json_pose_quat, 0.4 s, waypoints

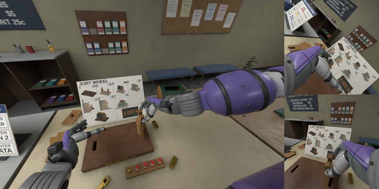R 473 -103 1009, 9 55 -83, 99 1 11, 28, tips 15 16 124, 15 73 125, 6 45 63, -10 43 55. L 469 115 1002, 70 -65 -31, -63 -76 16, 96, tips 15 12 123, 21 -106 124, 4 -106 125, -13 -107 122. Base. Head -15 35. Camera 165 -22 1348, 79 -21 -57, -25 -97 0
{"right": {"position": [0.473, -0.103, 1.009], "rotation": [0.166, -0.662, -0.691, -0.237], "gripper": 0.028, "thumb": [0.015, 0.016, 0.124], "index": [0.015, 0.073, 0.125], "middle": [0.006, 0.045, 0.063], "ring": [-0.010, 0.043, 0.055]}, "left": {"position": [0.469, 0.115, 1.002], "rotation": [0.261, 0.775, -0.230, 0.527], "gripper": 0.096, "thumb": [0.015, 0.012, 0.123], "index": [0.021, -0.106, 0.124], "middle": [0.004, -0.106, 0.125], "ring": [-0.013, -0.107, 0.122]}, "base": [0.000, 0.000, 0.000], "head": [-0.255, 0.612]}

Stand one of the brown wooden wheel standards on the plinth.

{"right": {"position": [0.472, -0.102, 0.993], "rotation": [0.167, -0.663, -0.690, -0.239], "gripper": 0.013, "thumb": [0.016, 0.034, 0.121], "index": [0.017, 0.055, 0.121], "ring": [-0.010, 0.043, 0.056]}, "left": {"position": [0.469, 0.115, 1.003], "rotation": [0.261, 0.775, -0.231, 0.527]}}
